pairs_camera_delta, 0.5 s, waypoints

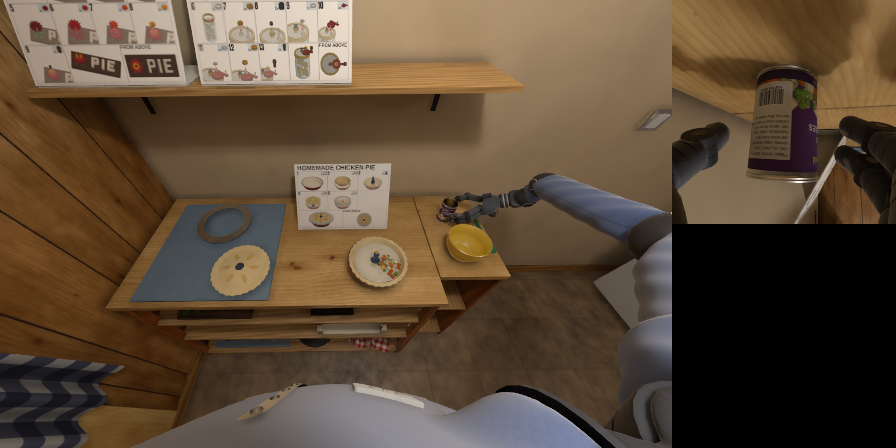R 555 -72 1072, -78 13 61, -35 71 -61, 100, tips 0 -62 177, 15 60 178, -15 61 178. Base. Head 0 49. Camera 836, -1 -66 -75

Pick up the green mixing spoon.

position x=+43 y=-12 z=-40 rotation rx=-0.1 ry=-0.1 rz=+0.0 grip=+1 thumb thumb_x=+0 thumb_y=+0 thumb_z=+0 index index_x=+0 index_y=+0 index_z=+0 middle middle_x=+0 middle_y=+0 middle_z=+0 | base forward=+0 left=+0 turn_left=+0.0 | head pan=+0.0 tilt=-0.1
